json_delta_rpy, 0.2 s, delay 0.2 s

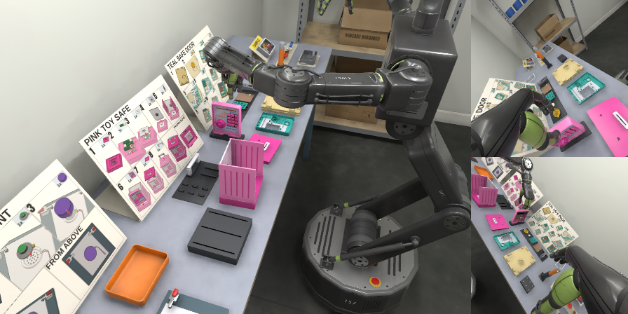R 301 -306 383, 1 0 -100, 92 39 1, 96, tips 15 -12 123, 21 106 124, 4 106 125, -13 107 122, -28 104 102. L 576 110 208, 0 1 -100, 3 100 1, 37, tips 15 -21 125, 24 -73 125, 6 -73 125, -10 -40 66, -21 -39 59. Base. Camera 187 1211 880, 25 -73 -64, -95 -33 -1

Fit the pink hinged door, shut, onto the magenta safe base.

{"left": {"position": {"x": 3.5, "y": -0.3, "z": -8.7}, "rotation": {"roll": 0.1, "pitch": -0.2, "yaw": 0.2}}}
